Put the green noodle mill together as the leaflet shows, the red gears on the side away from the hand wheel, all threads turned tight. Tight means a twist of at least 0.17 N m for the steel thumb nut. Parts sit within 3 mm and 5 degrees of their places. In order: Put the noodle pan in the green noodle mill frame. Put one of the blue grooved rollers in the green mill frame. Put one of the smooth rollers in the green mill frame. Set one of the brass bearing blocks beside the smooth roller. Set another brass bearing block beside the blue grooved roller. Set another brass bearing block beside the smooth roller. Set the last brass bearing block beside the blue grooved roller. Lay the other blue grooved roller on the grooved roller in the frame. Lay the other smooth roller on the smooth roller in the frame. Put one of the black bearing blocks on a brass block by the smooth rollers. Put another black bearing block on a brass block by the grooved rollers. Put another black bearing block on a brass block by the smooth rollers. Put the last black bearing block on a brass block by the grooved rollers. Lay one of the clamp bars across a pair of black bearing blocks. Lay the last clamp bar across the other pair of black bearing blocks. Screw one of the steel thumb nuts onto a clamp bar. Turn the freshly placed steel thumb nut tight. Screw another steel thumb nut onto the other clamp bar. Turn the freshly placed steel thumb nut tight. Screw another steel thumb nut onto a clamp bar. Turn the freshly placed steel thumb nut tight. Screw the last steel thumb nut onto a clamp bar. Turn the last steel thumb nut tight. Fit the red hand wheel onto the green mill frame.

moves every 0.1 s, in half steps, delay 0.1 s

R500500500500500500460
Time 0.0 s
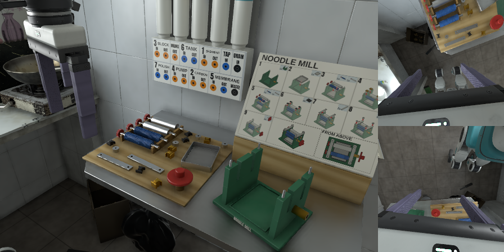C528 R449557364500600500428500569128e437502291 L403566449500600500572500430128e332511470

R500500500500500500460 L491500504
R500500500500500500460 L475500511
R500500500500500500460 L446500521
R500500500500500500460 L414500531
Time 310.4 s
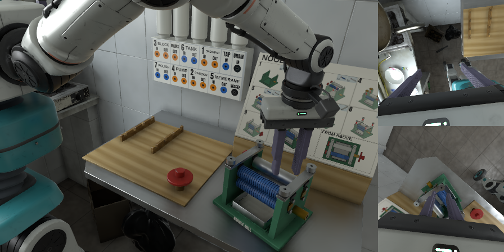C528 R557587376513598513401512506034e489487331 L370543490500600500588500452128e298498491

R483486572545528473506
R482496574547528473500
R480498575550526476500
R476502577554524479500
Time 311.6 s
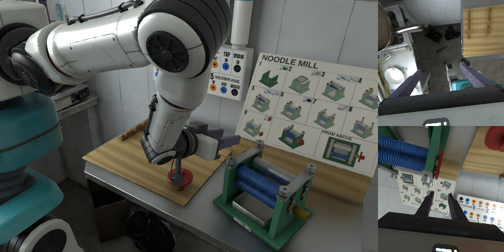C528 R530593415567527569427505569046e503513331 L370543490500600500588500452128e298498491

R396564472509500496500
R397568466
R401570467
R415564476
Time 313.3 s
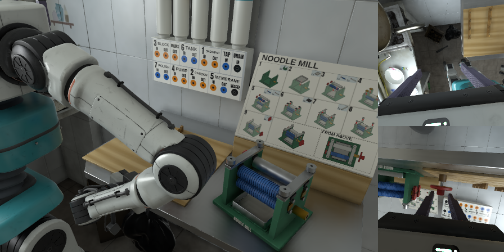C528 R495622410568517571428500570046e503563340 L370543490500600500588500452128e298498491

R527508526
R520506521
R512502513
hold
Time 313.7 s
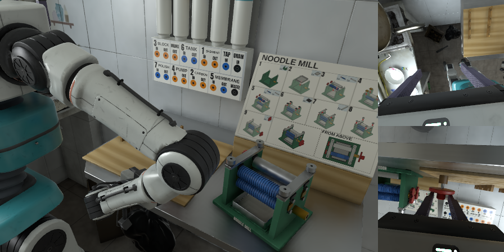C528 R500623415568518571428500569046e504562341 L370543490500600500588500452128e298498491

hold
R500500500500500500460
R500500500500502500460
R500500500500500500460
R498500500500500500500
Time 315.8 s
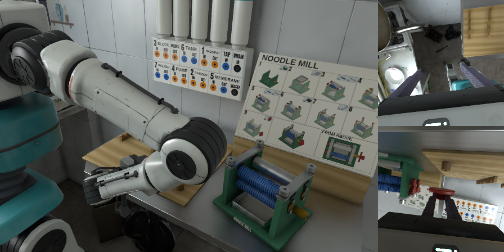C528 R501612415569519570428503570027e506555339 L370543490500600500588500452128e298498491

R524476464464488468500
R531486458457486462500
R532492454455486462500
R532494454455486462500
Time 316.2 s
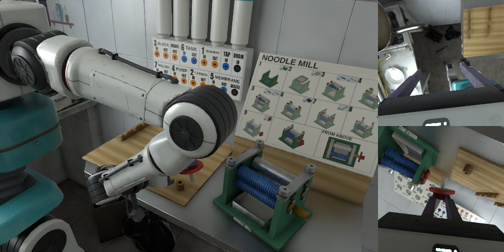C528 R507607407567522571428540556027e508540335 L370543490500600500588500452128e298498491

R532496456457484462500
R532498454457484462500
R532500454457484462500
R532500454457482462500
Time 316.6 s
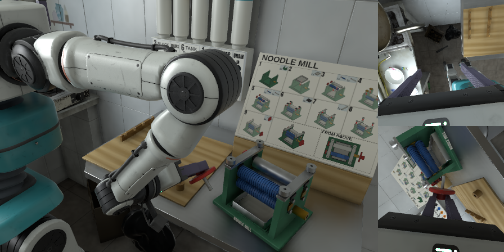C528 R514606396566527570439575528027e507526334 L370543490500600500588500452128e298498491

R532502454455482462500e491454494
R532502454457480462500
R532502456457480462500
R532504454456480464500
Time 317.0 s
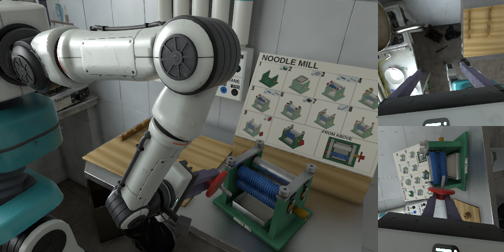C528 R521607386563532570463593491027e506516333 L370543490500600500588500452128e298498491

R532504456459478463500
R532504456459476463500
R534504454459478463500
R534504456459476463500
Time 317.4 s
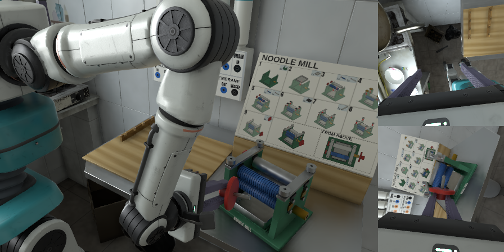C528 R529608376561537570495590457027e505510334 L370543490500600500588500452128e298498491

R531502458459476463500
R533502458459476463500
R535504458459474463500
R535504460461472463500
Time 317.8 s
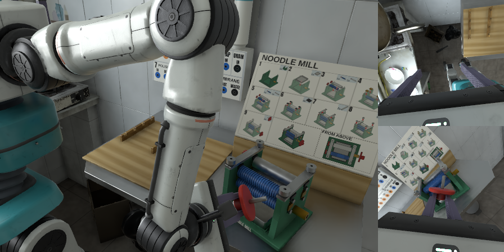C528 R536609366559542569530568433027e505508336 L370543490500600500588500452128e298498491

R535504462460472465500
R536504463460472465500
R538504465463472464500
R540504467463470464500
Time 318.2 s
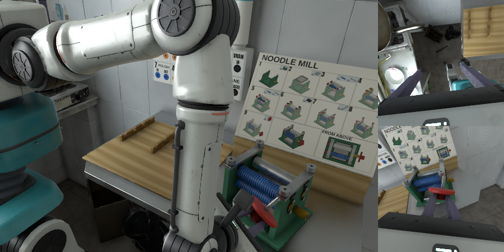C528 R544609358556547568561533428027e505507337 L370543490500600500588500452128e298498491

R541504470463470464500
R541502472463470464500
R542504474463468464500
R544504477465466464500
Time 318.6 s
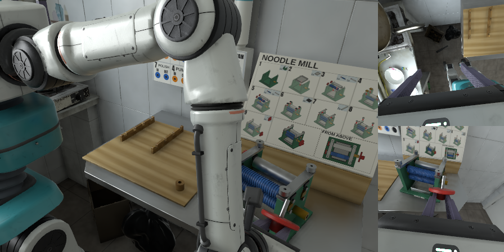C528 R554610351553552568582488445027e506509337 L370543490500600500588500452128e298498491

R547504481465468464500
R550502486464468466500
R554502495464466466500
R559504502467464464500
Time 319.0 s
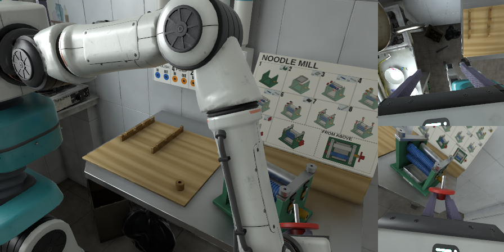C528 R566611348549556566585454476027e507512337 L370543490500600500588500452128e298498491

R565504512467464464500
R569504521467466464500
R571508529468464467500
R572514536468462467500
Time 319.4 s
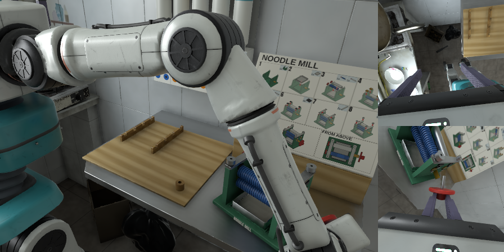C528 R581613352546560566571431514027e508517337 L370543490500600500588500452128e298498491

R566530536470464467500
R556540534476470470500
R533542525484480480500
R513540517492490490500
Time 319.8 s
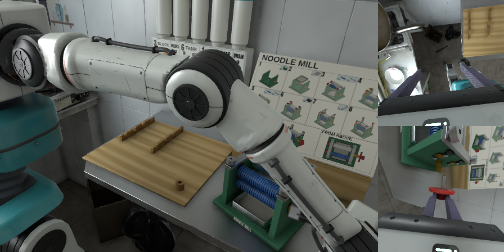C528 R593621359543563564549424542027e509531336 L370543490500600500588500452128e298498491

R501528513
R499518506
R498506502500500500500
R498502502
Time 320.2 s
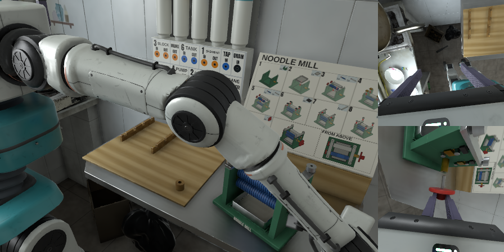C528 R593625361543563564547423544027e508535336 L370543490500600500588500452128e298498491

hold
hold
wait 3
R495500505
R490500510
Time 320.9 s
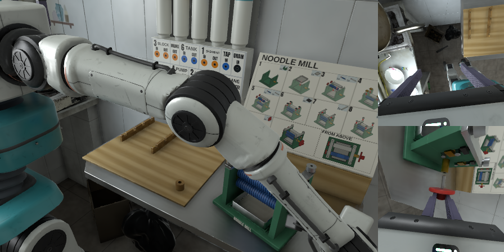C528 R592626362544563564547423544027e508535336 L370543490500600500588500452128e298498491

R487500512
R485500513
R479500522
R466502534
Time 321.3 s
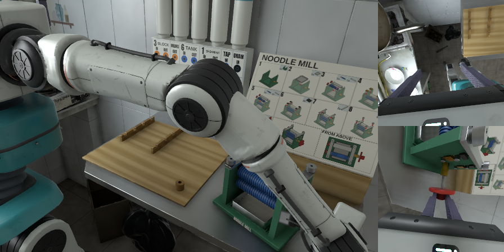C528 R591625363545563563547423544027e509531336 L370542490500600500588500452128e298498491

R458504544
R454504552
R454506556 L495502505
R457508556
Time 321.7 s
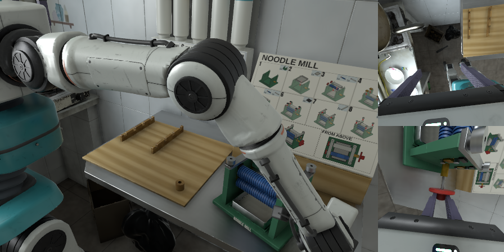C528 R589625363549564559547424544027e508523336 L371542489500600500588500452128e299498491

L494502507
L495502505
R476506526 L500502502
hold
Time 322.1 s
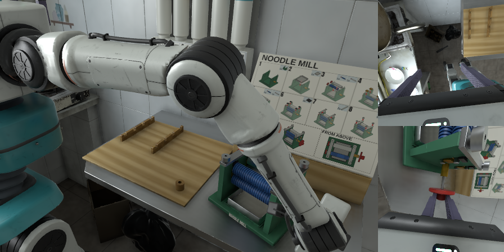C528 R588625367547564561547423544027e509524337 L370542490500600500588500452128e298498491

R477506524
R482504517
R490504508
R500504498
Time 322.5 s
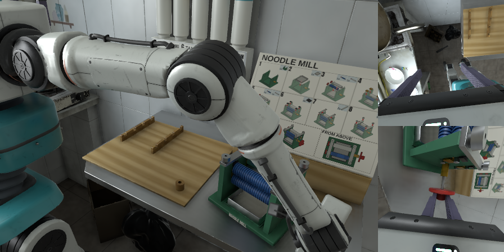C528 R588625367545563563547423544027e509526336 L370543490500600500588500452128e298498491

R513502484
R524502472 L502500500
R524502474
R516500483
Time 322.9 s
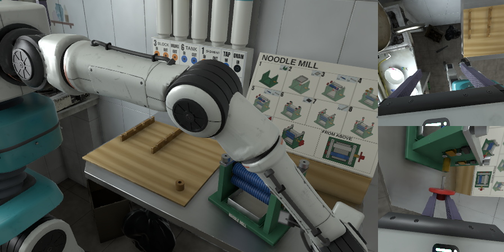C528 R591626363543563564547423544027e509532336 L370543490500600500588500452128e298498491

R508498491
R504498499 L498500500
hold
hold
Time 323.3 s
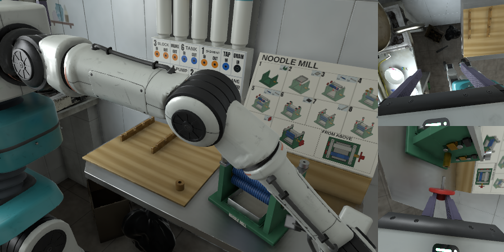C528 R592626361543563564547423544027e508535336 L370543490500600500588500452128e298498491

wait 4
R496498507500498500500
R490498516502494500500
R488498520502494500500
R486498519502494502500
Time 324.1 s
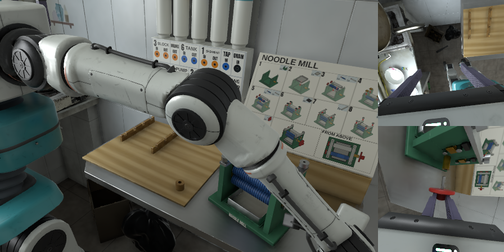C528 R591626364541563566546423545027e508534336 L370543490500600500588500452128e298498491

R488498516
R492498511
hold
hold
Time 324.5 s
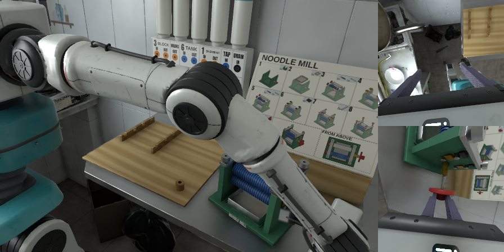C528 R589625367540563567546423545027e509532336 L370543490500600500588500452128e298498491

hold
hold
R500500500
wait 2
R497500504
R494500507
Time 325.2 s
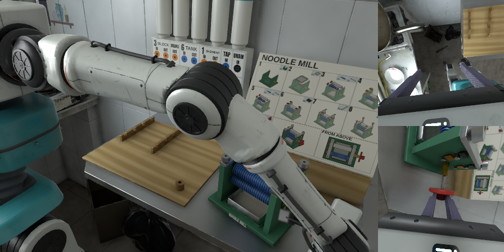C528 R589625367540563567546423545027e509532336 L370543490500600500588500452128e298498491

R492498507
R493498505
R495500503
hold
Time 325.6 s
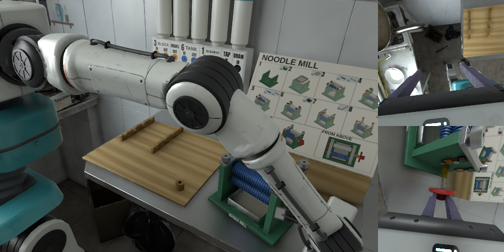C528 R587625368540563567546423545027e509530336 L370543490500600500588500452128e298498491

hold
R492500507
R485500515
R482498519
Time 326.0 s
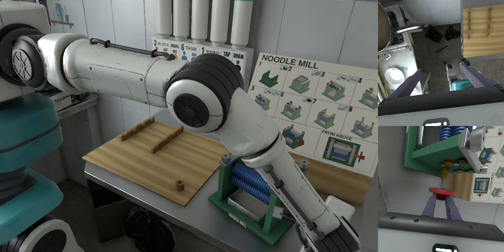C528 R586626370540563567546423545027e509528336 L370543490500600500588500452128e298498491

R479498520
R482500519
R487500514
R492500507
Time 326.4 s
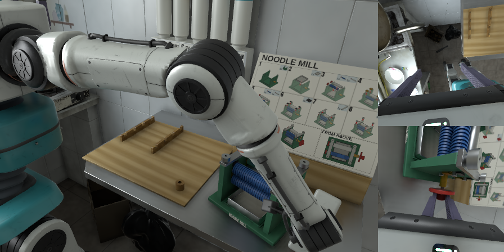C528 R582626373540563567546423545027e509525336 L370543490500600500588500452128e298498491

hold
hold
R498500502500500500518
hold
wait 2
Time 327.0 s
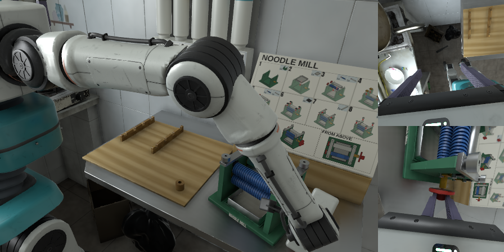C528 R582626374540563567546423545027e509524337 L370543490500600500588500452128e298498491

hold
hold
R496494497
R491484486
